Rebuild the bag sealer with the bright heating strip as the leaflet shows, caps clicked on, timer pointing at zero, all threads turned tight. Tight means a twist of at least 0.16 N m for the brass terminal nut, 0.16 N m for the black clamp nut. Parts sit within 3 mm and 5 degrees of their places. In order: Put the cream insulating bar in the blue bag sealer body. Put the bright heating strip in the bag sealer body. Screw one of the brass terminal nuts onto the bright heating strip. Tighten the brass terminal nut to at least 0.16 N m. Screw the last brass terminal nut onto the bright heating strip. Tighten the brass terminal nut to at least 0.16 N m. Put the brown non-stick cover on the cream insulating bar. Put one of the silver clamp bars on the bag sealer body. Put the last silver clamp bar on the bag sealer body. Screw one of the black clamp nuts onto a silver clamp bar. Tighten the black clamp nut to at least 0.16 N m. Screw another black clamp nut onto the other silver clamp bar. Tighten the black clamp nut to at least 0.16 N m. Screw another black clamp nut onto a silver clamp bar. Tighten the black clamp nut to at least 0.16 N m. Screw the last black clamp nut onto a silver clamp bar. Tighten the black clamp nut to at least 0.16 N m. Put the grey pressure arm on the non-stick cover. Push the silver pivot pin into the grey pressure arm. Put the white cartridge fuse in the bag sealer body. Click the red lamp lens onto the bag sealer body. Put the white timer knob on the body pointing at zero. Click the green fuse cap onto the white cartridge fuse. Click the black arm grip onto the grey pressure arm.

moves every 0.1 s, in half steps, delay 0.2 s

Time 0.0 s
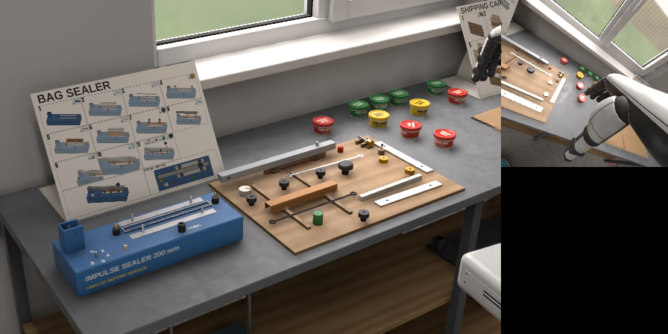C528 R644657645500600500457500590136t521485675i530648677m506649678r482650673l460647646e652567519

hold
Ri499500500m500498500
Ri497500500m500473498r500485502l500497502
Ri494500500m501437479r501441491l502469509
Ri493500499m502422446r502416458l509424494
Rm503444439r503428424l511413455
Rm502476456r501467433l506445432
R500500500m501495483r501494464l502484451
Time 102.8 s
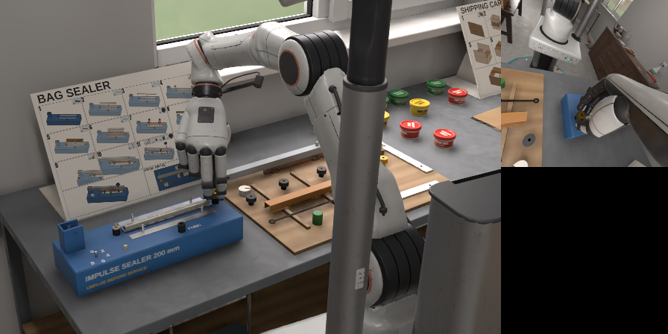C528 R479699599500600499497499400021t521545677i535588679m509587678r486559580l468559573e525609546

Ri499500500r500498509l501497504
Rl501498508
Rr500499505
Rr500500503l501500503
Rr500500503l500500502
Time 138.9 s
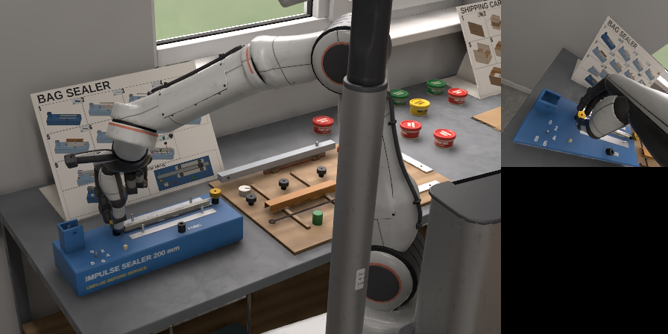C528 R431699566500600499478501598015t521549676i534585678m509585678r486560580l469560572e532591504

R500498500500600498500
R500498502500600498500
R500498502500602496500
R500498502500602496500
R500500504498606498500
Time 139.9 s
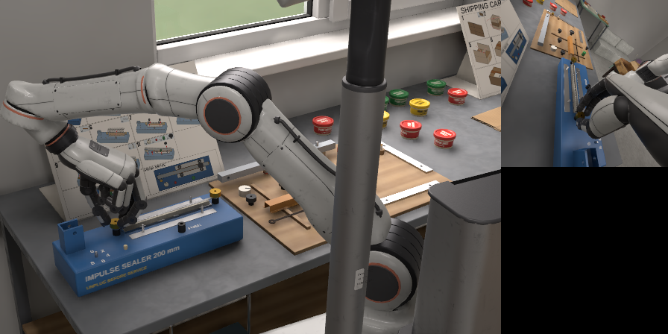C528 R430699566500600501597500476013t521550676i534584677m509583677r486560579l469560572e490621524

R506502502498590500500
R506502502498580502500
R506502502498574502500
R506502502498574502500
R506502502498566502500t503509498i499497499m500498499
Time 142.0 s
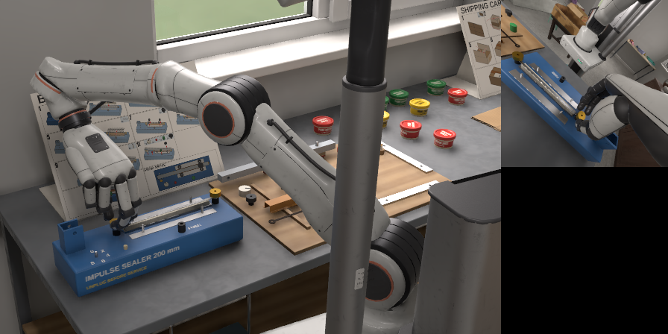C528 R430699566499600499585501447021t521545676i534588677m508587677r486558582l468559575e491626532

R504498496502398498500m501501500l500499502
R504498496502394498500m501501500r500500503
R504496496502394498500i500501500r500500503l501500502
R504496496504394500500t500499500l501500502
R504496498504394500500m500501501r500500503l502497505
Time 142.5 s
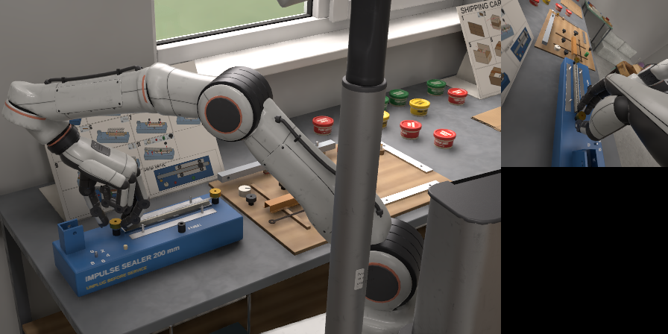C528 R430699566500600498595501530023t521544676i534588677m509589677r486557586l468558578e495614517

R504496496502396500500r500500503
R502496496502398500500r500500503l501498504
R504496496502400502500i500500501r500500503
R504496496500400502500r500500503l500500502
R506496498500402504500
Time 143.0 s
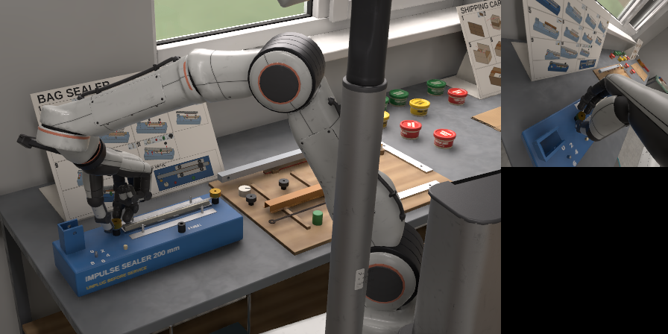C528 R430699566502600499529500596025t521543676i534589678m509590678r486557591l470555583e517596507

R506496498500406504500r500501502
R506496498500408504500
R504496500500426504500
R504496502500442504500
R504496502500450504500
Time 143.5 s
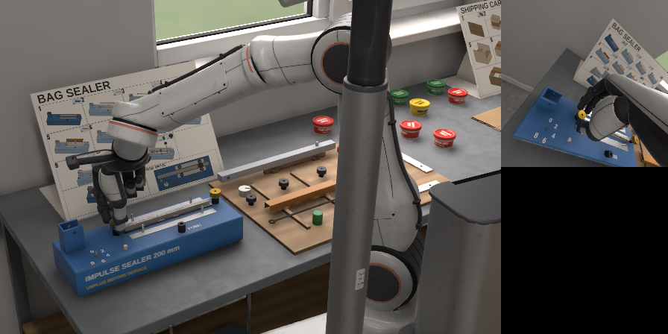C528 R431699565502600500447501585025t521543676i534589678m509590678r486557594l470555585e537590503

R504496502500458504500
R504498502498464502500
R504498502498466502500
R502496502498466502500
R502498502500468502500
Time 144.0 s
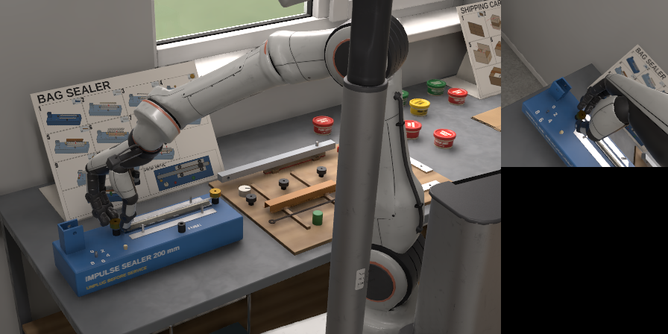C528 R431699565502600500418502557025t521543676i534589678m509590678r486557594l470555585e540589504

R502498502500468502500
R504500502498464502500
R502498502498464502500
R502498502498460502500
R502496500498454502500
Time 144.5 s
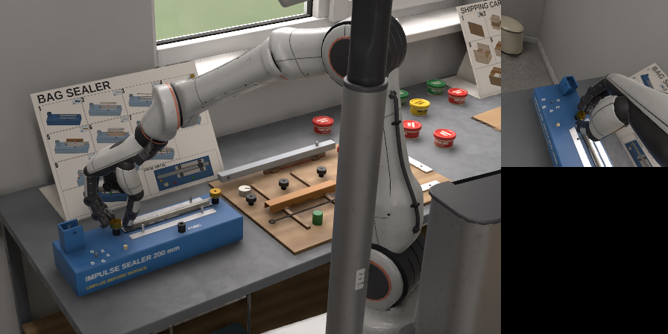C528 R431699565501600500404501527025t521543676i534589678m509590678r486557594l470555585e539590507

R502498502498448500500
R502498502498438500500
R502500502496430500500
R500500502496420500500
R500500502496408500500
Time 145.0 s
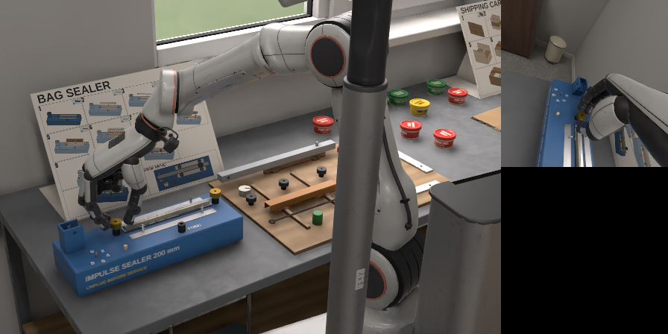C528 R431699566500600501406501467025t521543676i534589678m509590678r486557594l470555585e532593516

R502500502498402500500
R502502502498400498500i500497500m500498500
R500502502496400496500t501504501i500494500m500495500
R500502502496406496500i500493500m500494500
R500500500498430496500t500504500i500493499m500494499
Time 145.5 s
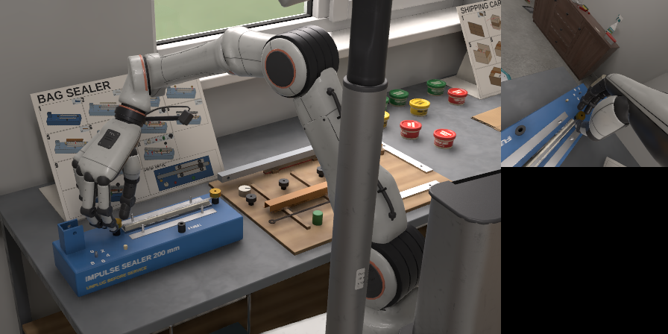C528 R430699566498600500469500405020t521545677i534586679m509587678r486557594l470555585e514606532

R502500498500466494500t500506500i499498499m500500499
Rt500505499i499495499m500498499r500500499
R504500502t501511497i498493498m500496498r499500496l500501497
Rt502515495i498490497m499492497l501501496
R504500500500520500500t502515495m499492497r500500496
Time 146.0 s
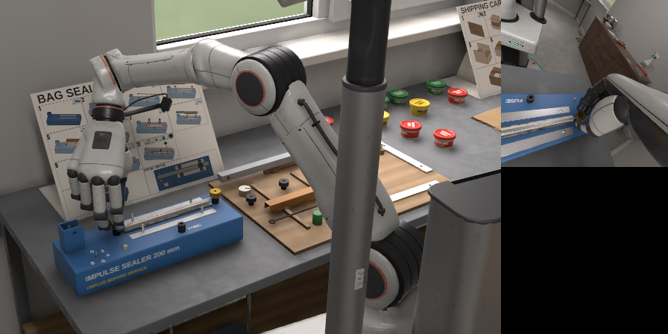C528 R430699566500600500492500400016t521548677i534584679m509585678r486557592l469556583e506613536

R506500500500558500500r500500496l501501496
R506498500500586500500r500500496
R504498498500596502500t504514496i498491497r500501496l501501497
R504498498502600504500r500501496l500501497
R504498498502600504500
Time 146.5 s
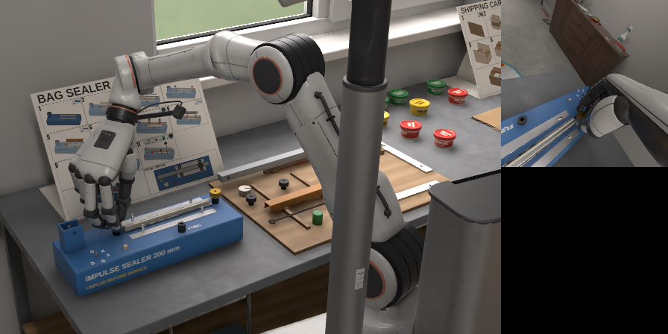C528 R431699566502600499440500420014t520549676i534583678m508584678r486557586l470557578e517603530

R506498498502596504500r500501496l500501497
R506498498504588504500
R504498498504578502500r499501497l500501497
R504498498504564502500
R504498498504554502500r499502498
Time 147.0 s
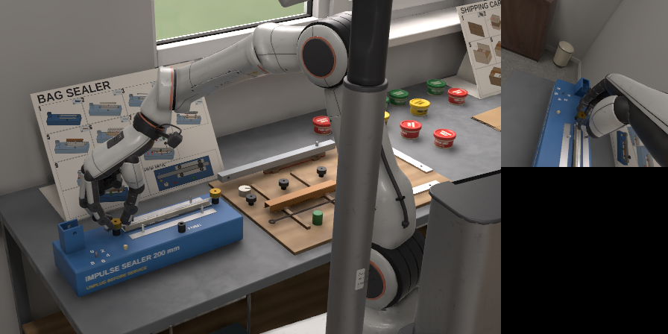C528 R431699566502600498400501491013t520549676i534583678m508584678r486559581l469559574e534592514

R504498498502548502500
R504498498502544502500
R504500498504540500500
R504500498502536500500
R504498500502532500500
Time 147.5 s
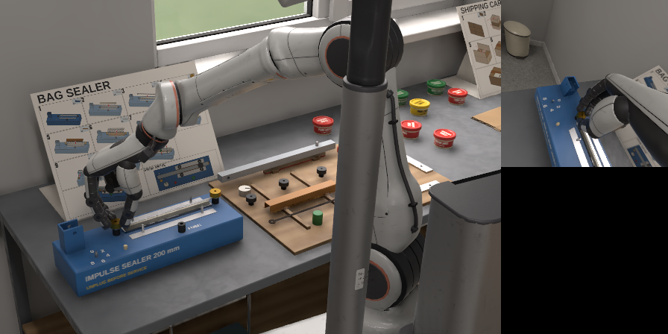C528 R431700565501600499407501536013t520549676i534583678m508584678r485560580l469559573e540590506

R504500500502532500500
R504500498502532500500
R502498498502532498500
R502498498502534498500
R502500498502540498500
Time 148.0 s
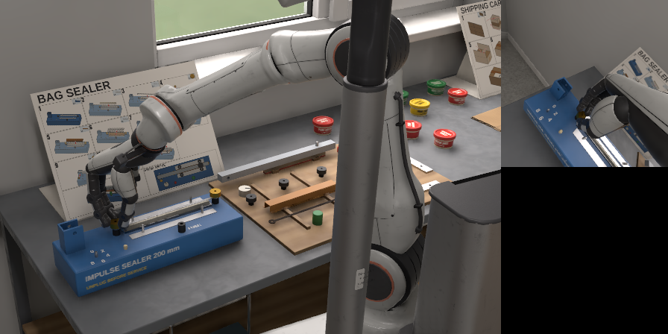C528 R431700565500600499422501562013t520549676i534583678m508584678r485560580l469559573e541589504

R502500498500546500500
R502500500500550500500
R502500500502562498500
R502498500502576498500
R502500500502586498500
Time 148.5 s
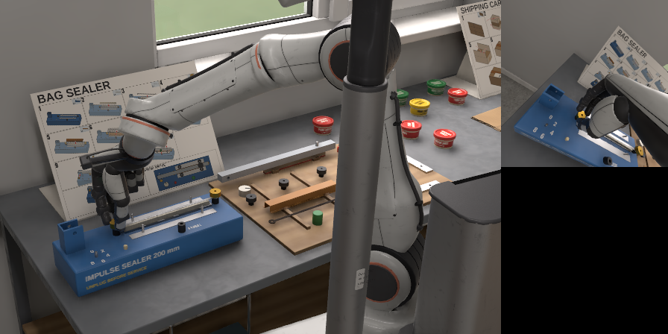C528 R431699566500600499465500594013t520549676i534583678m508584678r485560580l469559573e536590503

R502500500500594498500
R500500500500598496500
R500500500500600496500
R500500500500604496500
R502500502498604498500
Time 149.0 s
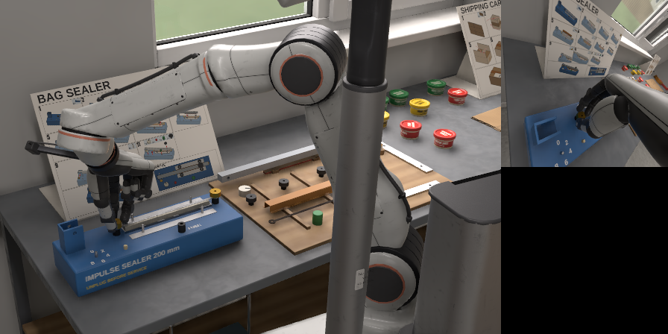C528 R430699566499600501543500590013t521549676i534583678m508583678r485560580l469559573e515598507

R502500502498604498500
R502500502496608498500t505515496r500501499
R502500502496608498500
R502500502496608500500
R502500502498608500500
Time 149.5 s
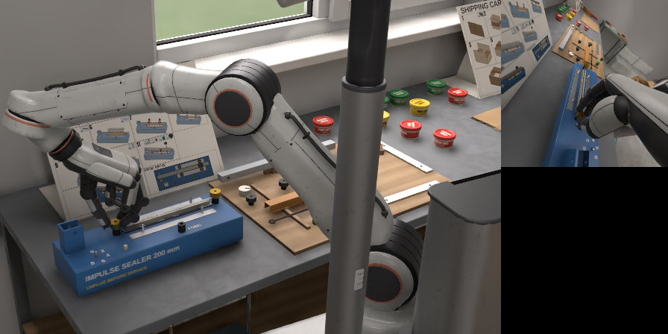C528 R430699566500600501600500502013t521548677i534582678m508583677r486561579l469559572e493617519

R504500502498604500500
R504500502496594502500
R504500502496584502500
R504500500496576502500
R504500500498572504500
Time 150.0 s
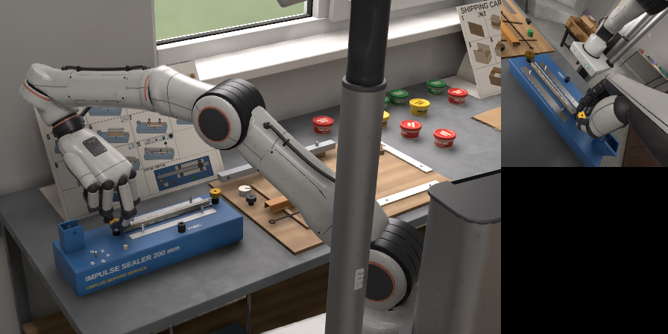C528 R430699566501600501570500429013t521549677i534582678m508583678r486561579l469559572e491627533

R504498500498568504500t503512497i498493498m500496499
R504498500498546504500t501505499i499498500m500498500
Rt500499500i500501500m500501500
R502498500498502504500i500501500
Rt501498500i500502500m500502500
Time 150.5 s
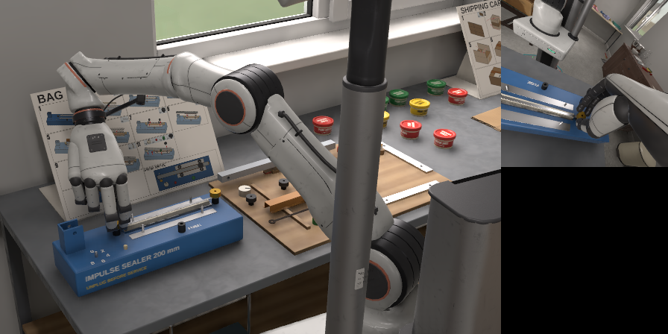C528 R430699566502600500529500404015t520548677i534583679m508584678r486561579l469559572e498621537

Rt500498500i500502500m500502500
Rt500495500i500506500m500505500r500499501l500499501
Rt500497500i500506499m501505500r500498506l501497504
R502498498500500502500i500504500r500498505l502496506
Rt501500500i500501500m501501500r500498509l501498507
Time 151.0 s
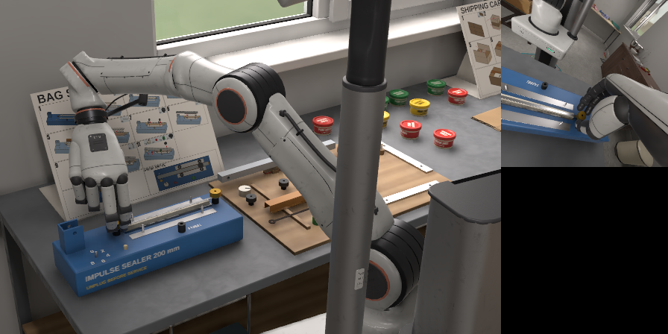C528 R430699566501600499529499404026t520543677i534590678m508590678r486559583l469557575e498621537

Rm500499500
Rr500500505l500500503
Rr500500503l501500502
Rr500500503l501500502
R502498500r500500503l501500503
R502498500500496500500r500500502
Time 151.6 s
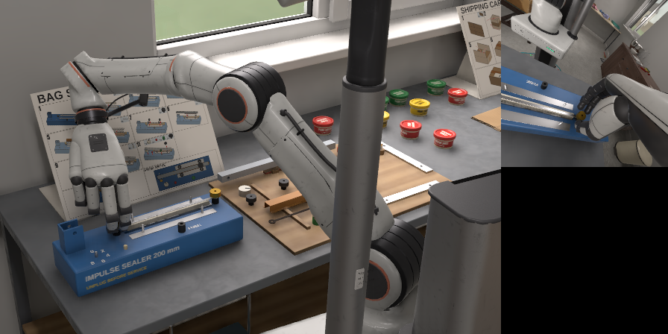C528 R430699566500600499529499404026t521543677i534590678m509590678r486558592l470556582e498621537

R502496500500472500500
R502496498500446500500
R500498496500434500500
R500500498500428498500
R502500498502422498500
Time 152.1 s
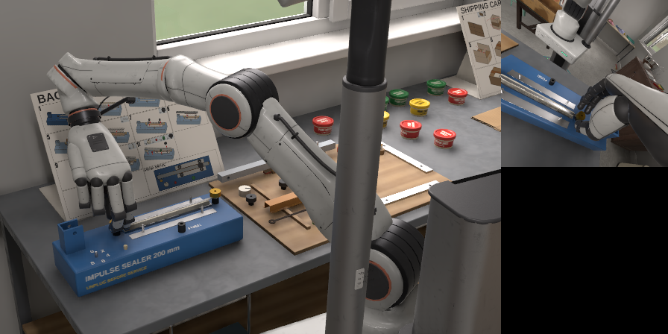C528 R430699566499600499559500419026t521543677i534590678m509590678r486558594l470556584e494625535

R502502496502418498500
R504500494502414498500
R504500496502408498500
R504498496502404498500
R504500498502404498500t500502500i500498500m500499500
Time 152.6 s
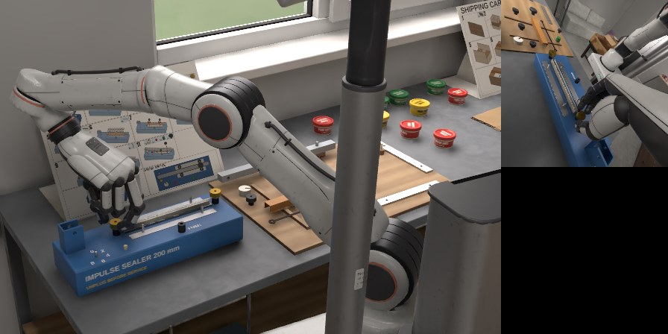C528 R430699566499600499600501494026t521543677i534590678m509590678r486558594l470556584e491622525

R504498498502406500500t500506500i500494500m500495500
R502498496502406500500i500494500
R502496496502434500500t500505500i500493500m500495500
R504496496502472500500t500500499i500493500m500499500
R502498498t500506498i499496498m500498499
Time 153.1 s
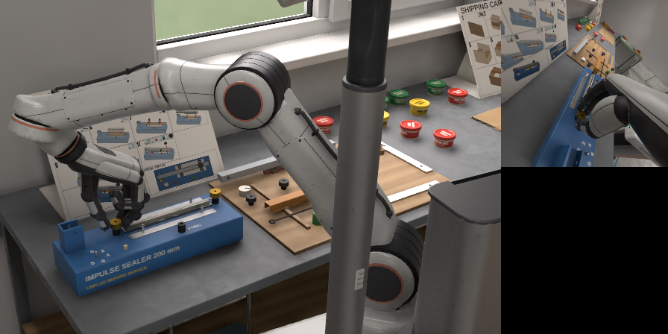C528 R430699566501600499578500562018t522546677i534585679m509585678r486558594l470556584e502607513

Rt501512496i498494497m500496498r500500496l500500497
R502498498502502500500t501518495i498492496m500494497l501500496
R502498500502528500500t501516496i498491497m500494497r500500496
R502498502500566500500r500500496l501501496
R502498502500588500500t502515496r500500496
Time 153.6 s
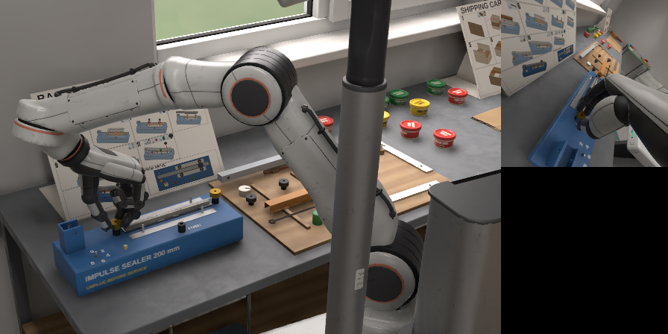C528 R430700565500600500583500556015t521548676i534584678m509585678r486557590l470556581e500608513

R502498502500596500500r500501496l501501497
R504498502498596500500r500501496l500501497
R504498502498596502500
R504498502498592502500t504515495r499501496l500501497
R504498502498586500500
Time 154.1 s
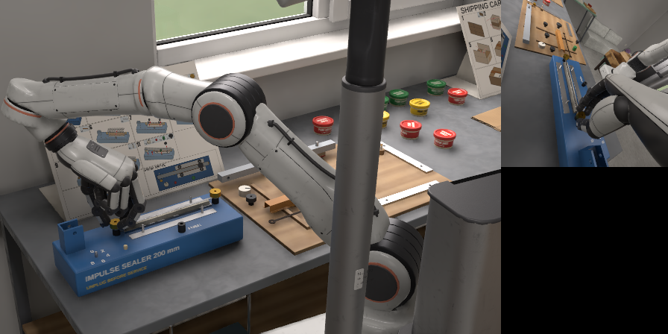C528 R430699566500600501596500473015t520548677i534584678m509585678r486558584l470558576e490624526

R504498502498582500500r500501497l500501498
R504498502498576502500
R506498502498574502500t505515496r500502498l500501499
R506496500500572502500
R504496500500556504500t502508498i499496499m500497499r500501500
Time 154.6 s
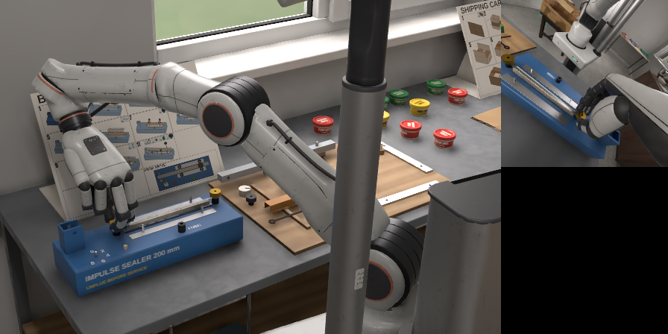C528 R430700566502600500546499411015t520548676i534583678m509585677r486560580l469559573e493625536

R504496500498526504500t499500500i500501500m500499500r500499501
Rt499499500i500502500m500501500l500499501
Rt499498500i500502500m500501500
R502498500t500498500i500503500m500502500
R502498500500500502500t500498500i500503500m500503500
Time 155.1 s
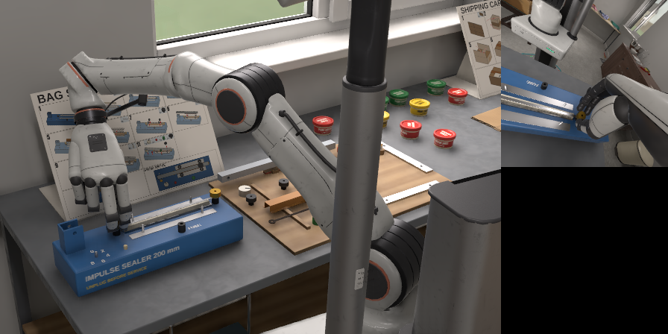C528 R430699566501600499529499404019t520546677i534585678m509587678r486559581l469558573e498621537

Rt500498500
Ri500502500
Ri500502500r500497504l501498503
Rt501500500r500498509l502497505
Rl501498507
Rt501499500r500499505l501499505
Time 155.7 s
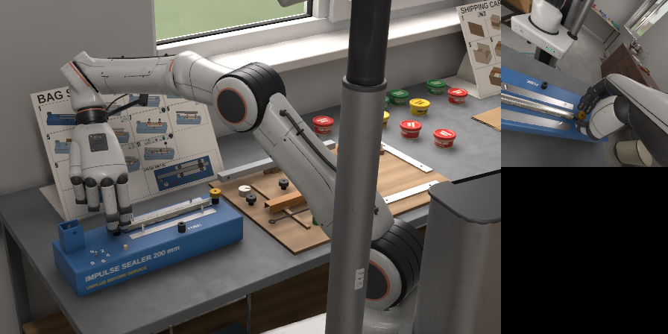C528 R430699566500600499529499404024t520544677i534589678m509590678r486557583l469557575e498621537

Rr500500503l500500505
Rr500500503l500500503
Rl500500503
R502498498500484500500r500501502
R502496498500456500500
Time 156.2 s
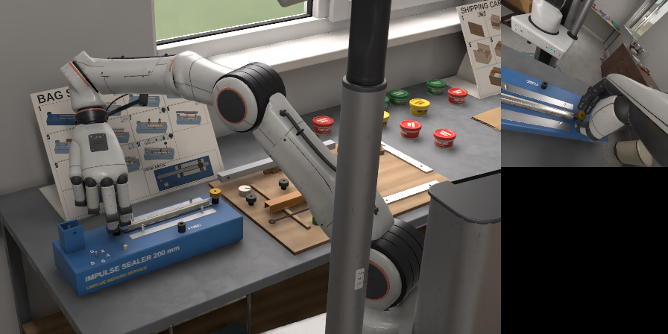C528 R430699566500600499529499404025t521543677i534590678m509590678r486557592l469555583e498621537

R502496498500436500500
R502498498502430500500
R500500496502428498500
R502502496502420496500
R502502496502408498500
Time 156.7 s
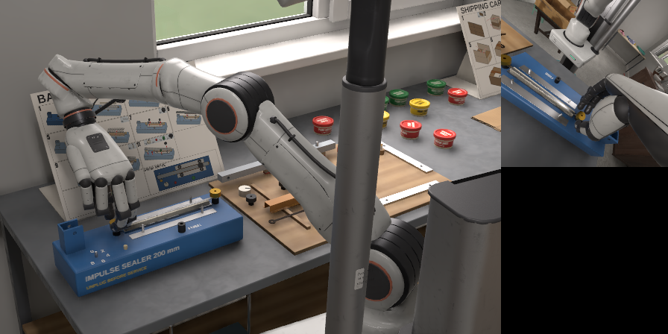C528 R430699566499600499575501434026t521543677i534590678m509590678r486557593l470555584e491626533

R504500496502402498500
R504498496502398498500
R504498496502394498500
R504496496502394498500
R504494496502396500500
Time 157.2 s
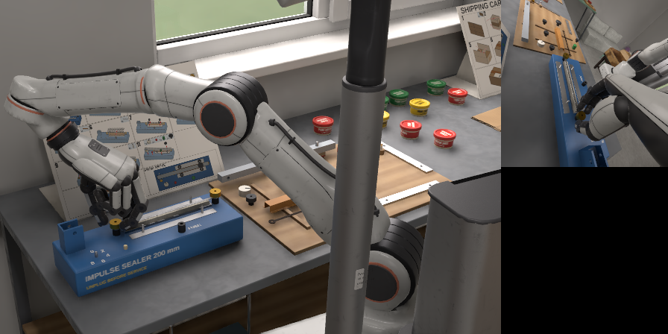C528 R430700566499600499598501520026t521543677i534590678m509590678r486557593l470555585e494615519

R502496498502400500500
R504496498502398500500
R504496496502400502500
R504498494508404502500
R506500492518404501500t500501500i500498500m500498500
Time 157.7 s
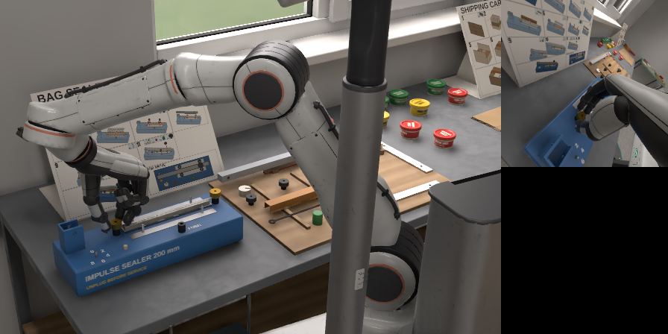C528 R430699566501600499549500587026t521543677i534590678m509590678r486557593l470555585e514598508

R506502494514408501500t500505500i500494500m500495500
R506500496506414502500
R506498498502438504500t500505500i500494500m500495500
R506496498500470504500t500499500m500500499
Rt501511497i498493498m500495498r499500498l501500498
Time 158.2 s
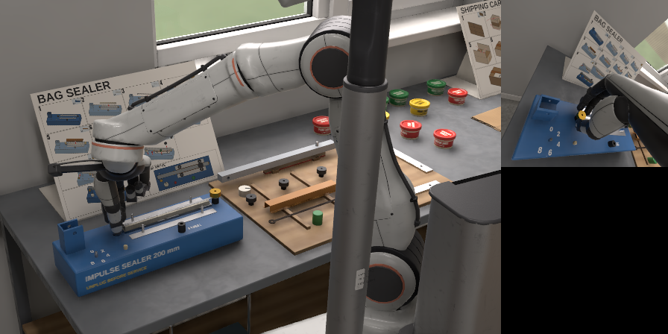C528 R431700566499600508463492593018t521547677i534585679m509586678r486557593l470555585e535590503

Rt502521493i497488495m499489495r499500496l501501496
Rt503529490i497484494m499485494r500500496
R502498500500518500500r500500496l501501496
R500496500500546500500t503524492i497486495m500489495r500500496l501501496
R498498500500564500500t503520494i497488496m500491497r500501496
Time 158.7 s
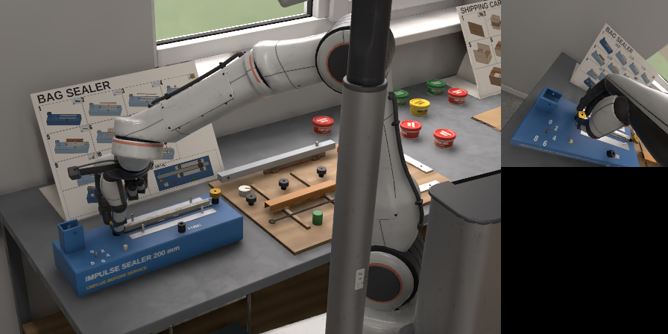C528 R431700565498600507465493593012t521550676i535583678m508583677r486557589l470556580e535590502

R498498500502568500500t504523492i496487495m500490495r500501496l500501497
R500498500502568498500t505526491i496486495m500488495r500501496l500501497
R500498500500570498500t506527490i496485494m499487494r500501496l500501497
R500498502500568498500r500501496l500501497
R500498502500568498500r499501497
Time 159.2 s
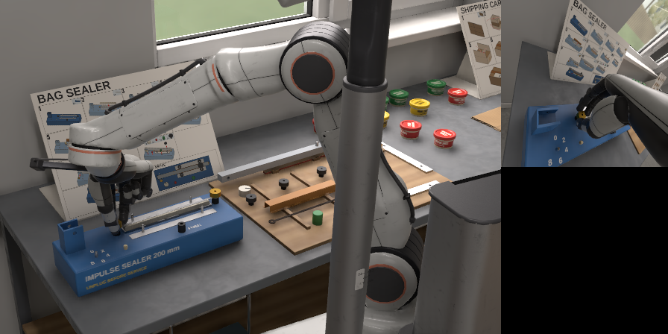C528 R430700565502600508527492596012t520550676i534583678m509583677r486558583l470558575e517596505

R500496502500568500500r499502498l500501498
R500498502500570500500
R502498502500568498500
R502496504498568498500
R502498502498550500500
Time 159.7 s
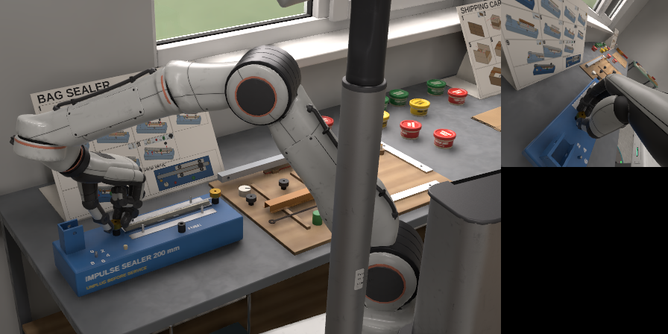C528 R430700565506600505579492561012t520550676i534583678m508583677r486560580l469559572e498609511

R504498500500522500500
R504496500
Rt507524491i497486495m500489495r500501499
Rt508527490i497485495m500488495
R504496500500516500500
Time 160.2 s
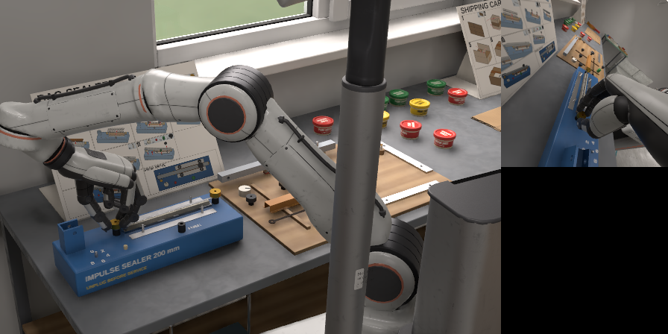C528 R430700566507600503591492542012t519550676i534583678m508583677r486560580l469559572e493615515

R504496502500538500500m500488494
R504496504500552500500
R504496502500556500500
R504498502500542500500
R504498500498520500500
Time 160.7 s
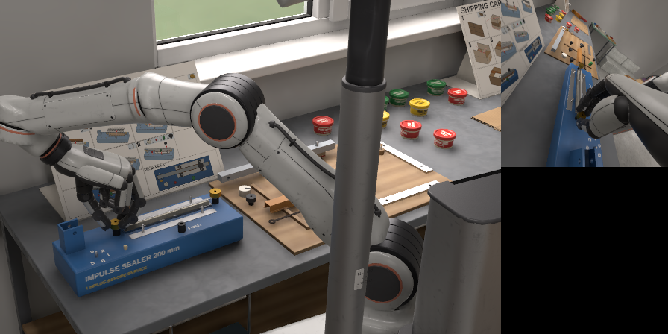C528 R430700566508600501599492510012t519550676i534582678m508583677r486561579l469559572e488623521

hold
R504496498500502500500
hold
Rt509526490
Rt504513497i498494498m500494498
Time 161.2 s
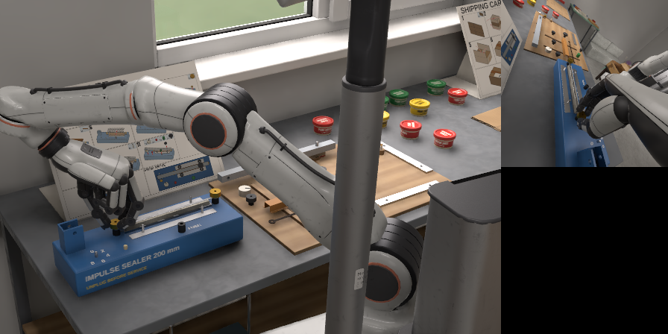C528 R429700566508600500600492501011t518550676i534582678m508584678r486561579l469559572e487625523

Rt500499500i500501500m500500501
Rm500501500
Rt500499500i500502500m500501500
Rt501499500i500502500m500502499
Rt501498500i500503500m500503500
Rt502495500i499506500m500505500r500499502l500499502
Rt502496500i499506499m501503500r500497509l501497508
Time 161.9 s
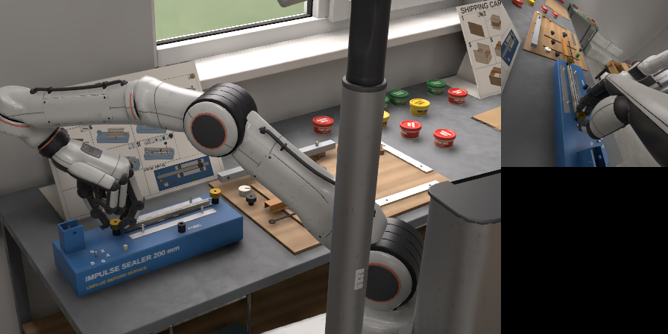C528 R430700566508600500600492500018t518547676i535585678m508586678r486561579l469559572e487625523

Ri499503500m501502500r500498507l501498505
Rt502500500l501498508
Rt501500500r500498505l501499506
hold
Rr500498504
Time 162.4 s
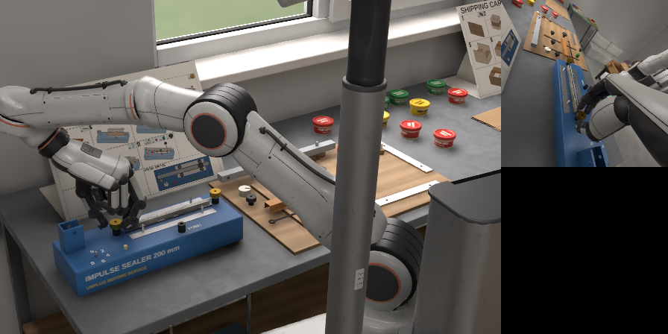C528 R430700566508600500600492500026t521543676i533590678m509590678r486558588l469556582e487625523

Rr500500503l500500501
Rr500501503
R504498500500480500500r500501502
R504496498500452500500
R502494494500434500500
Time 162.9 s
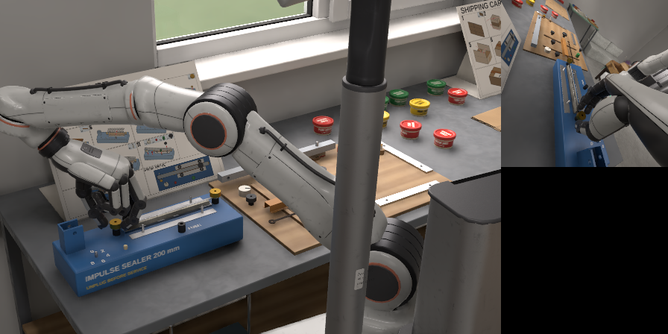C528 R430700566508600500599492511026t521543676i533590678m509590678r486557594l469556584e487624522

R502496494500426502500
R504498496500418502500
R506496496502414502500t500503501i500495500m500496500
R506496496502408502500t500504501i500494500m500495500
R504496496502414502500t500505500i500494500m500495500
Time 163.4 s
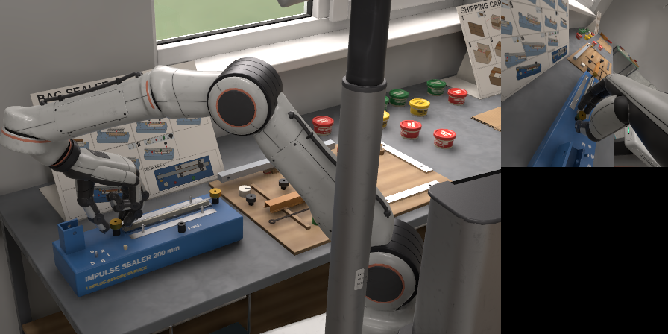C528 R430700566507600504572492569025t521543676i533589678m509590678r486557594l469556584e501607510

R504496496500448502500t500506500i500494500m500495500
Rt500502500i500498500m500498500
Rt501512496i499493497m500495497r500500498l501500499
Rt502523492i498488495m499490495r500500496l501501496
R502498500502506500500t503531488i497484494m499486493r500500496
